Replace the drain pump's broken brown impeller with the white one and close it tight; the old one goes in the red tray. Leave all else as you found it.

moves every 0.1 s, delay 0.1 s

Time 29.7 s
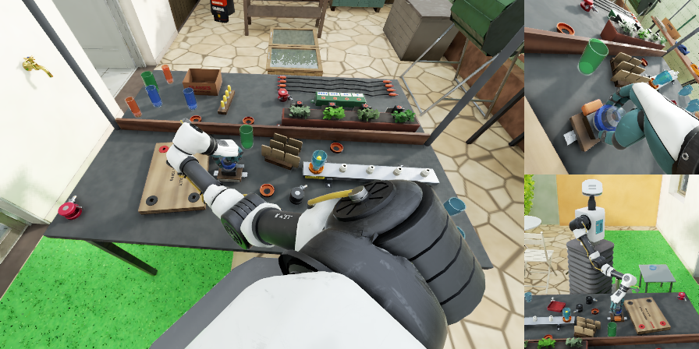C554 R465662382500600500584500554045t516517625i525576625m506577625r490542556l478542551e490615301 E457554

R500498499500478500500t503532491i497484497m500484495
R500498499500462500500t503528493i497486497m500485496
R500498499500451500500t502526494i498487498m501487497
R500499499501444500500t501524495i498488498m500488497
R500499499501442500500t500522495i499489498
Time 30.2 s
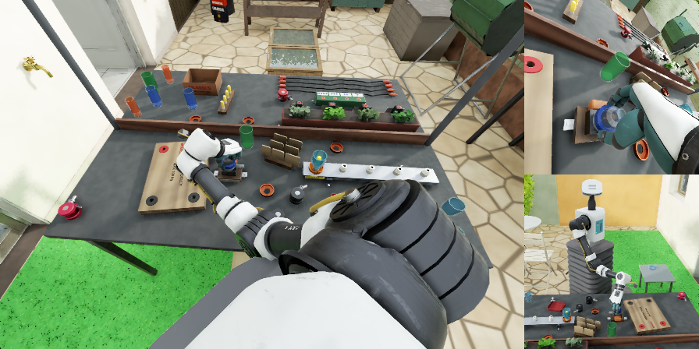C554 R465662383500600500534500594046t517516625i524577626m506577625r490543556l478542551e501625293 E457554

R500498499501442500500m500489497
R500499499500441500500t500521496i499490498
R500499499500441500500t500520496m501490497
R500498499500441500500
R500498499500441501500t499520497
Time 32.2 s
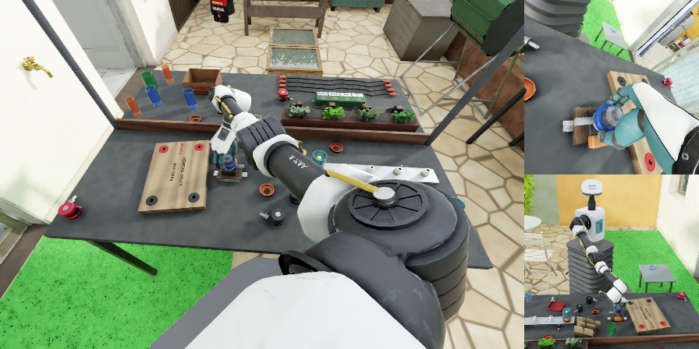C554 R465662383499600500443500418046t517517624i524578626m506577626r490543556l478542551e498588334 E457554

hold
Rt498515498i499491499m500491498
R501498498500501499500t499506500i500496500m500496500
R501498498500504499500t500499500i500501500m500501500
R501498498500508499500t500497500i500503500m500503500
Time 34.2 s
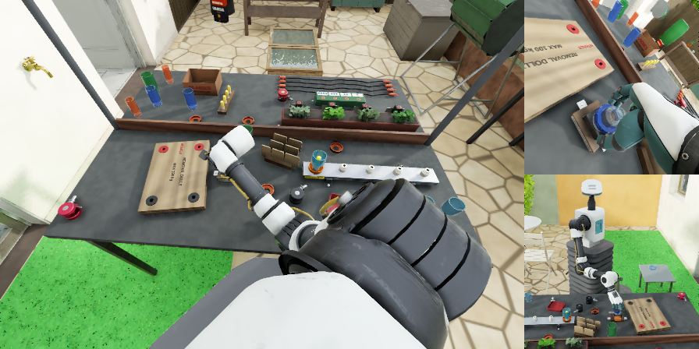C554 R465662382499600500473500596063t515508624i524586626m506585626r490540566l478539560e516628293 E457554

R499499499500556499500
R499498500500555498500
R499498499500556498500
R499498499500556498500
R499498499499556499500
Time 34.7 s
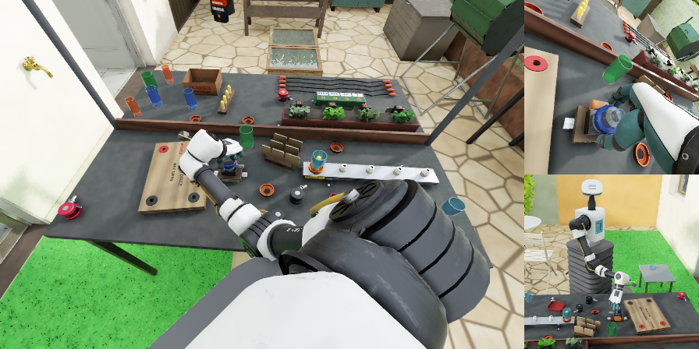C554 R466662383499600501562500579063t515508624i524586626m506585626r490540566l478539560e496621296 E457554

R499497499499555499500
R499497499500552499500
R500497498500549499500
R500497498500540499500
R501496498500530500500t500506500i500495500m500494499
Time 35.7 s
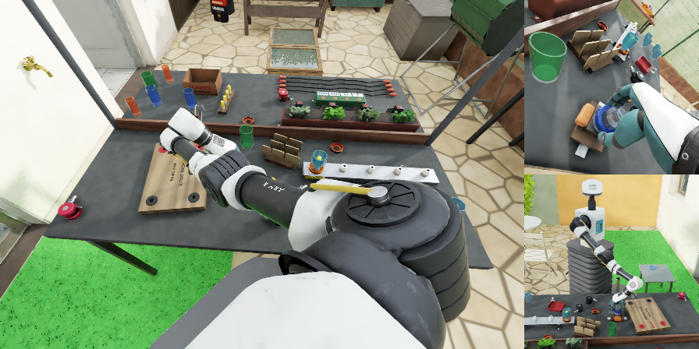C554 R465662382500600500600500495050t516514625i524579625m506579625r490540566l479539560e480597316 E457554

R500498498500480500500t500517498i499494500m500493498
R501498499500469500500t500515498r500500497l501500497
R501498499500458500500t499517497i499491499m500490498r500500497l501500497
R501498499500450500500
R501498498501446500500i500491499r500500497l500500498
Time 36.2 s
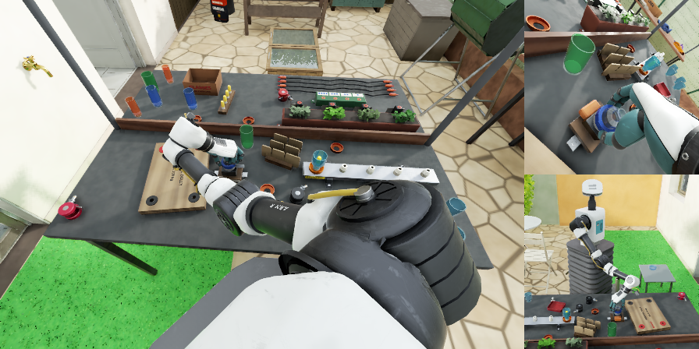C554 R465662382500600500587500549047t516516624i523578625m506577625r490540561l480539555e489614303 E457554

R501498499501444500500t499518497r500500497l500500498
R500498499501444500500
R500498499500443500500i499492499r500501498l500501498
R500498499500444500500
R500498499500444501500
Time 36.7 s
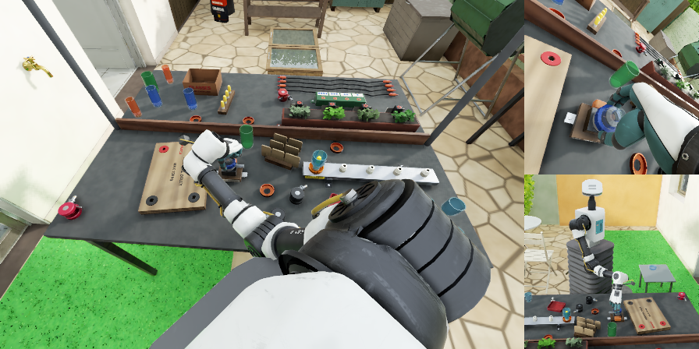C554 R465662382500600500511500599047t516515624i524578625m506577625r491540558l479540552e506627292 E457554

R500498499500443501500r499501499l500501499
R500498499500443501500
R500498499500443501500
R500498499500443501500r500501499l500501499
R500498499500443501500
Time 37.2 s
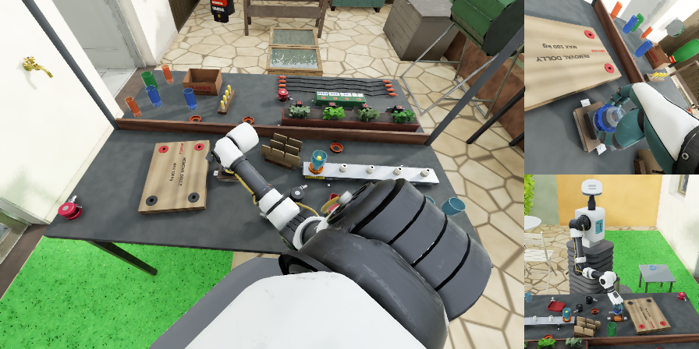C554 R465662382501600500425500567047t516516624i524578625m506577625r490541557l478541551e526626301 E457554

R500498499499443501500
R500498499499443501500r500502499
R500498500499444501500
R500498500499444500500
R500498499499449500500
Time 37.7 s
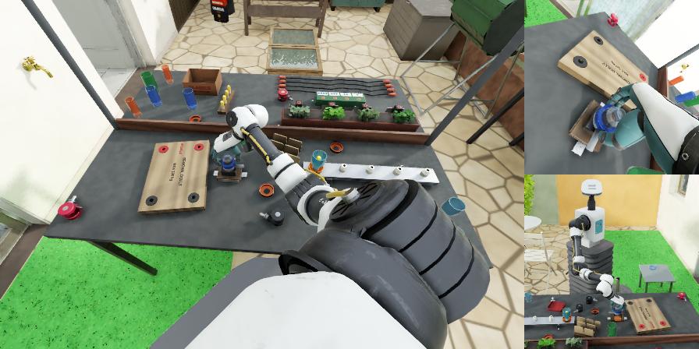C554 R465662382500600501403501478047t516516624i524578625m506578625r490543555l478542551e522614319 E457554

R500498499499456500500
R500498499499461500500
R500498499499467500500
R500498499499476500500
R500498499499481500500
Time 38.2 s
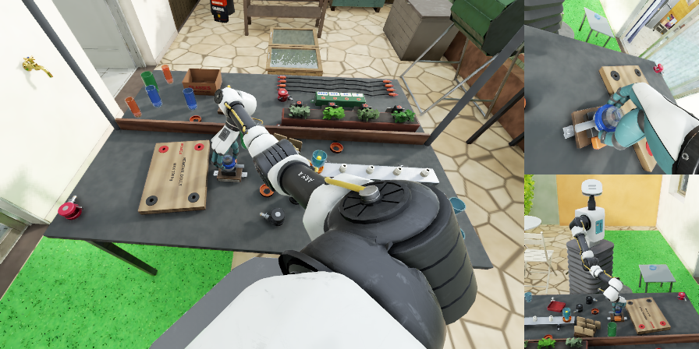C554 R465662383499600500434500425047t516516624i524578625m506578625r490543555l478542551e504597331 E457554

R500498498500487499500
R500497498500493499500t498517497
hold
hold
hold
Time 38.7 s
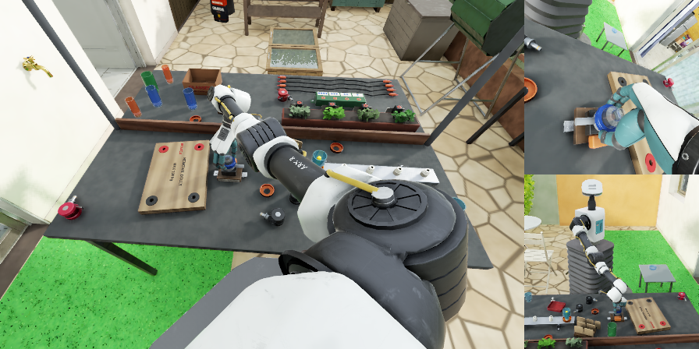C554 R465662383500600500443500418047t516516624i524578625m506578625r490543555l478542551e498588334 E457554

Rt498512498i500493499m500493498
R500498498500502500500t499504500i500498500m500497500
R500498498500505500500t500499500i500501500m500501500
R500498498500509500500t500497500i499503500m500503500
R500498498500516500500t500495500i499505500m500505500
R500498498499524500500t500492500i499507500m500506500r500498504l500499504
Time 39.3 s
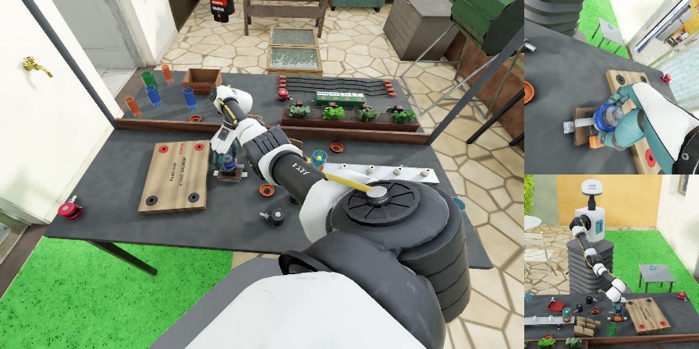C554 R465662383500600500434500424053t516513624i524582625m506581625r490543555l478542551e503597330 E457554

R501498498499533500500t500494500i500504500m500504500l500499503
R500497497500538501500t499497500r500498507l501498506
R500497497501544501500l500499503
R499498498500549500500r500500503l500500503
R499498498500553500500r500500502l500500502
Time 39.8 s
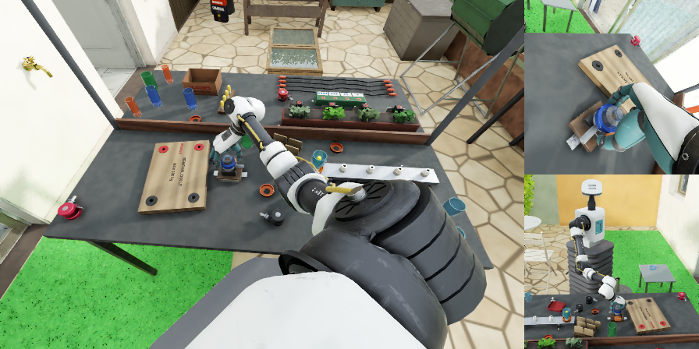C554 R465662382501600500402501481063t515508624i524586625m506585625r490541563l478540557e523614319 E457554

R499498499500555501500r500500502
R499498498501556501500
R499498499501555500500r500500502l501500501
R499498499500556500500
R499498499500556500500r500499501
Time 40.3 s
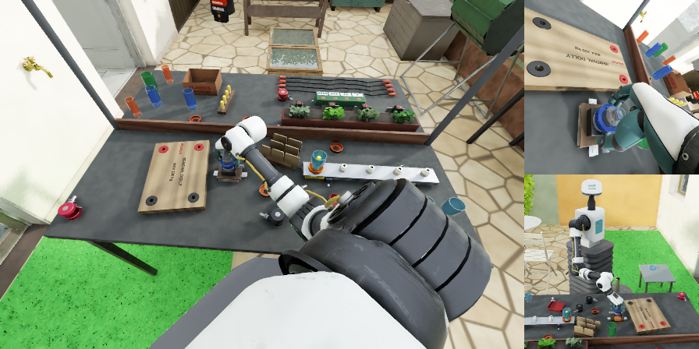C554 R465662382499600499427500568063t515508624i524586625m506585625r490541565l479540559e526626301 E457554

R499499499501555499500l500499501
R499499499500555499500
R499499500500556499500
R499498500500556499500
R498499499500556498500
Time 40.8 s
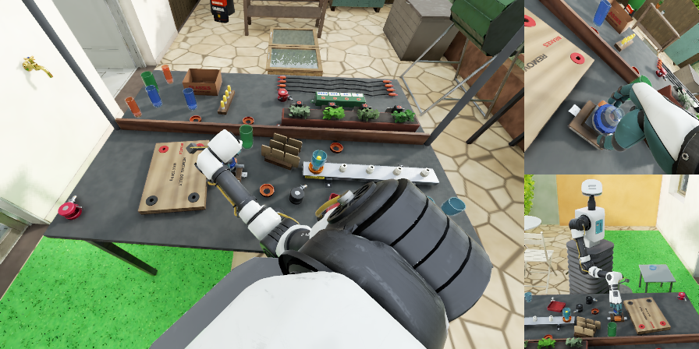C554 R466662383498600500512500599063t515508624i524586625m506585625r490540566l479539560e507627292 E457554

R498498499500556498500
R499498499500556498500
R499497499500556499500
R499497499499555499500
R499497499499551499500
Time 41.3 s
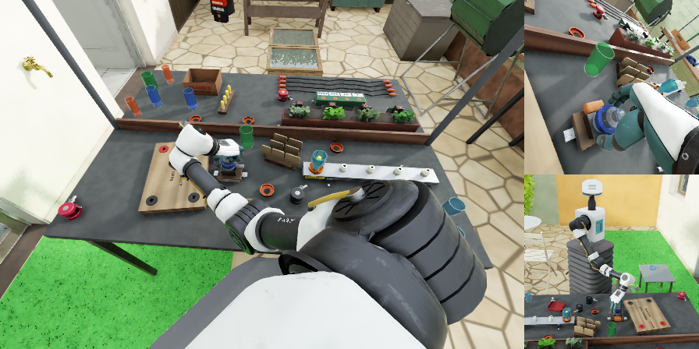C554 R465662383500600500587500549063t515508624i524586625m506585625r490540566l479539560e489614303 E457554

R500497499500547499500
R501497498500539500500
R501497498500529500500t500507500i500493500m500493500
R501497498500515500500t500512500i500488500m500488500
Ri500488500m500488500
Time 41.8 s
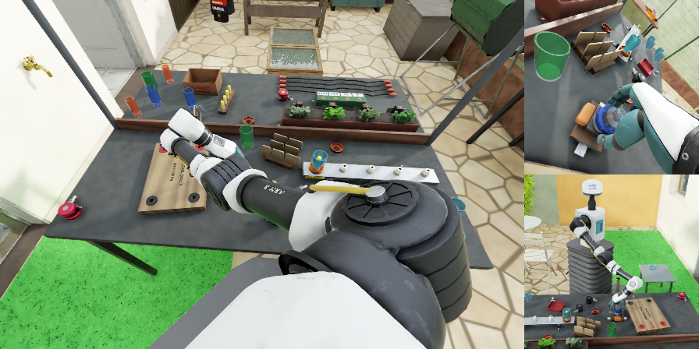C554 R465662382500600500600500493052t515513625i524580625m506580626r490540566l479539560e479596316 E457554

R500498498500498500500t500499500i500499500m500499500
R500498498500494500500t501506499i499500500m500498499r500500499l500501499
R499498498500488500500t501513498i499497499m500496498r500500497l501500497
R500498498500480500500t501517497i499493499m500493498
R500498499500468500500t499515498r500500497l501501497
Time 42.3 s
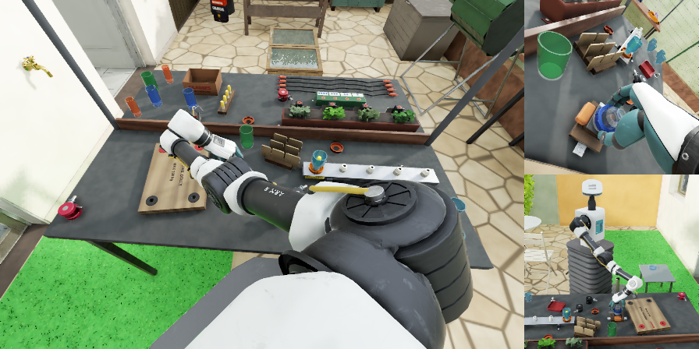C554 R465662382500600500600500508047t516516624i523578625m506578625r490540563l479539557e482602312 E457554

R501498499500457500500t499517498i500490499m500489498r500500497l501501497
R501498499501450500500r500500497
R501498498501446500500t500517497r500500497l500500498
R500498498500444500500t500518497i499492499m500491498r500500497l500500498
R500498498500443500500
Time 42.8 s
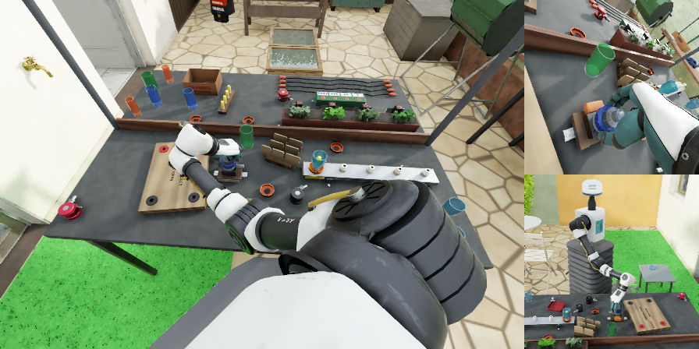C554 R465662382500600500562500579047t516515625i524577625m506577625r491540559l479540554e495621296 E457554

R500498499500444500500r500501498l500501498
R500498499501443501500
R500498499500444501500
R501498499500443501500t499518497r499501499l500501499
R500498499500443500500
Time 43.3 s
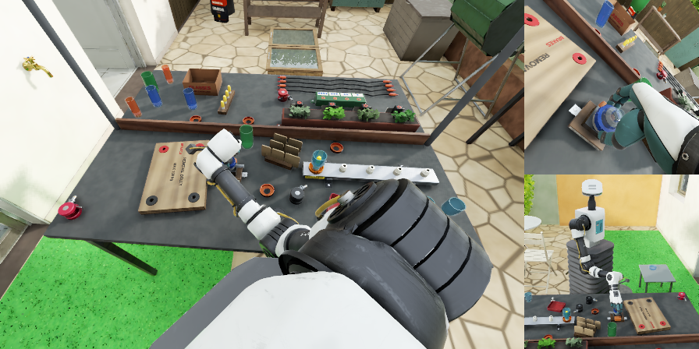C554 R465662383500600500481500598047t516516625i524577625m506577626r491541557l479541552e511628292 E457554

R500498499500443500500
R500498499500443501500t498518497r500501499
R501498499499443501500
R501498499499443501500
R501498499499444500500
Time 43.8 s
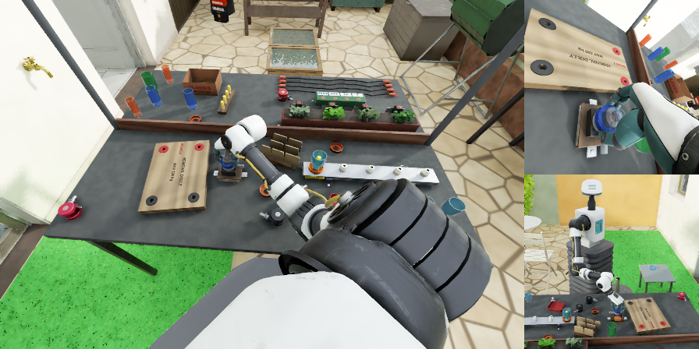C554 R465662382500600501405500532047t515516625i524577625m506578626r490542556l478542551e529622309 E457554

R501498500499443500500
R500498500499444500500
R500498500499449501500
R500498500499457500500
R500498500499462500500
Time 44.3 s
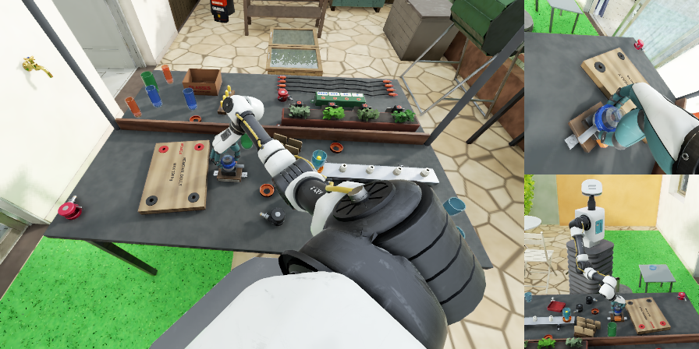C554 R465662383500600501415500448047t515516625i524577625m506578626r490542556l478542551e514607325 E457554

R500498499499468499500
R500498499499475499500
R500498499499481499500
R500497498499488500500
R500497498
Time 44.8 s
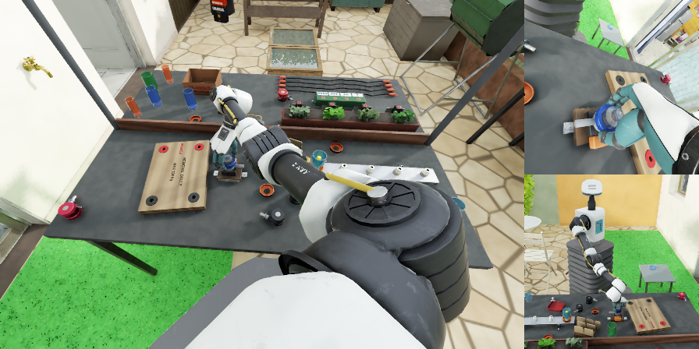C554 R465662383500600500442500419047t516516624i524578625m506578626r490542556l478542551e499590333 E457554

hold
hold
Rt498513498i499492499m500492498r500501500
R500498498500502500500t499505500i500497500m500497500
R500498499500504500500t500499500i500501500m500501500r500499500
R500498499500508500500t500497500i500503500m500503500r500499500
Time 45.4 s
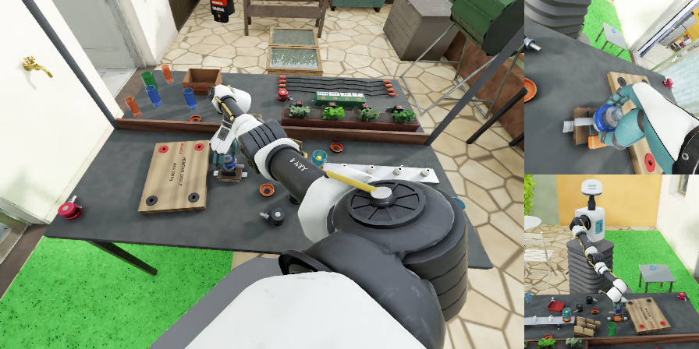C554 R465662383500600500442500418048t515516625i525578626m506579626r490543556l478542551e500592333 E457554

R500498499499516499500t500495500i500505500m500505500
R500498498499524500500t500492500i499507500m500507500r500499502l501498502
R501497498500533500500t500494500i499506500m500505500r500499506l500498505
R501497496500538500500t500497500i499502500m500502500r500500505l500499504
R500497497500544500500r500500503l500499503
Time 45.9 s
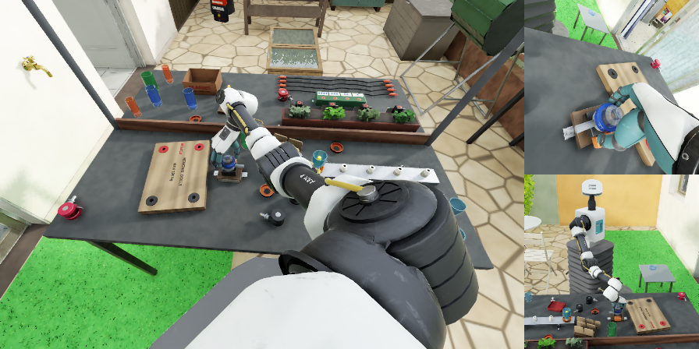C554 R466662382501600500416500445063t515508625i524586626m507586626r490540560l478540554e515608324 E457554

R499497498500549501500r500500502l500500502
R499498498500553501500r500500502
R499498498500555501500l500500502
R499498499500555500500r500500502
R498497499501555500500r500500502l501500502
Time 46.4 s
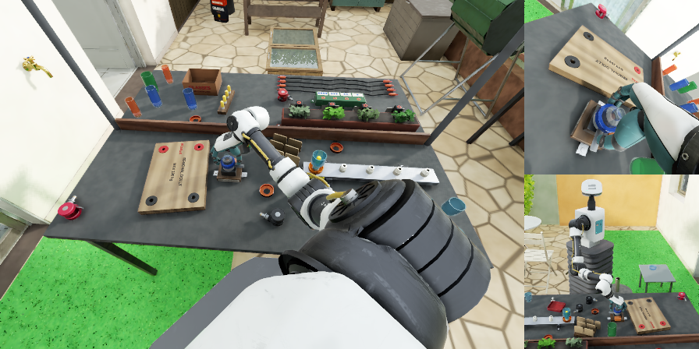C554 R465662382500600499404500528063t515508625i524585626m507586626r490541563l478539557e529622308 E457554

R499498499501555500500
R499498499501555500500r500500502
R499499500500556499500l500500501
R499499499500556499500
R499499499500556499500
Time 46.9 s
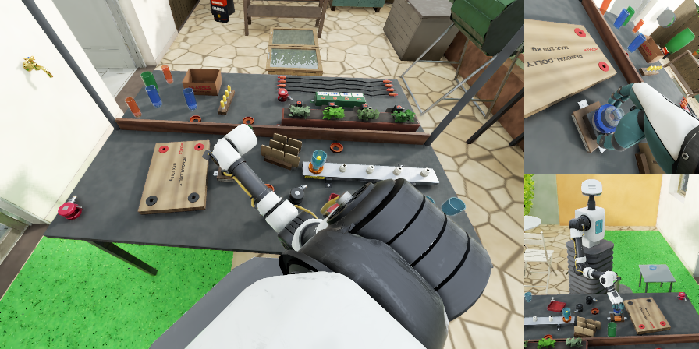C554 R465661382499600500465500594063t515508625i524585626m507586626r490541566l479539559e515628293 E457554

R499498499500556499500
R498498499500556498500
R498498499500556498500
R498498499500556498500
R499498499499556499500
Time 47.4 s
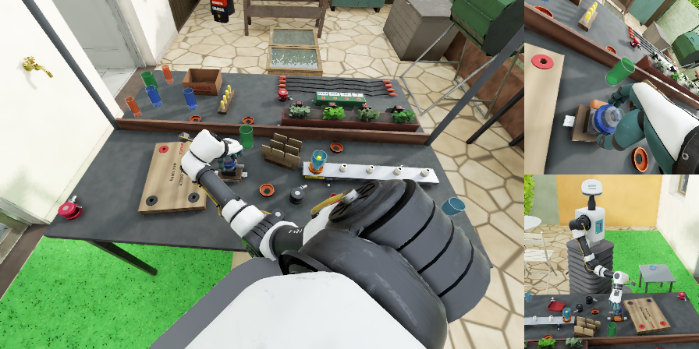C554 R465662382499600501555500583063t515508625i524585626m507586626r490541566l479539560e495621296 E457554

R499497499499554499500
R500497499500552499500
R500496499500547499500
R500497499500539500500
R501496498500529500500t500506500i500494500m500493500
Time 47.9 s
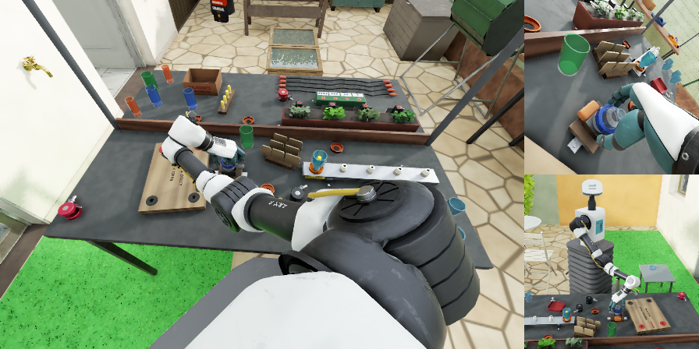C554 R465662382500600500599500512063t515508625i524585626m507586626r490541566l479539560e481601313 E457554

R501497498500516500500t500511500i500489500m500488500
R501497498500505500500t500511500i500489500m500487500
R500498498500498500500t500510500i500495500m500494500
R500498498500494500500t500502499i500499499m500497498
R499498498500488500500t500510499i500496499m500495498r500500498l500500498
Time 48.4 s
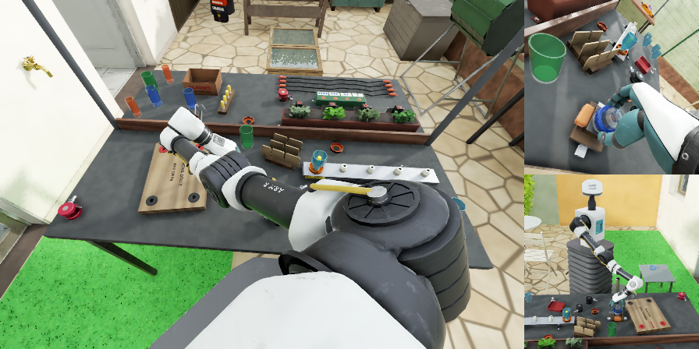C554 R465661382500600500600500494048t516514625i524577626m507577627r490541566l479539560e480597315 E457554

R500498498500479500500t500516497i499492499m499491497r500500497
R500497499500467500500t500518497i499491499l501500497
R500497499500457500500t499518497i499490499m500489498r500500497
R500497498501450500500m500489497r500500497l501501498
R500497498501446500500l501500498
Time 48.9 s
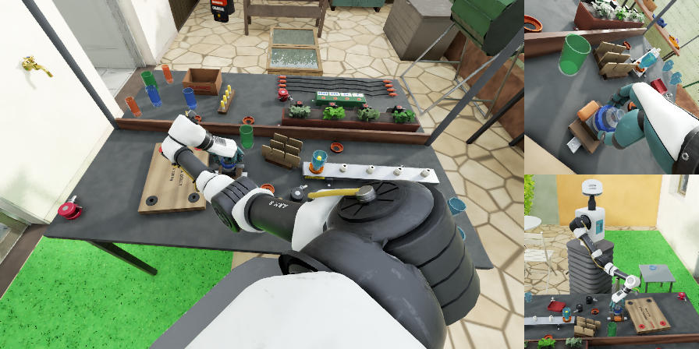C554 R465661382500600500590500543047t516515625i524577625m506577626r491541563l479539557e489614302 E457554

R500497498500444500500r499500497l500500498
R500497498500444500500
R501497498500444500500r500500497l500500498
R501497498501444501500
R501496499500443501500r500501497l500501498
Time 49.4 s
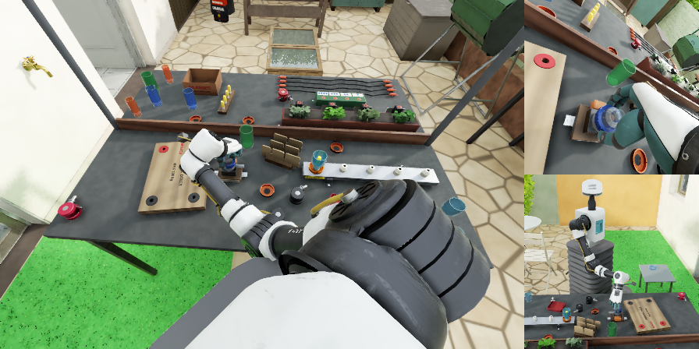C554 R465661382500600500519500598047t517515625i524577626m506577626r490540559l479540554e507627291 E457554

R501496499500443501500
R500496499500443500500
R500496499500443500500t497518497r500501499l500501499
R500496499500443501500
R501496499499444501500
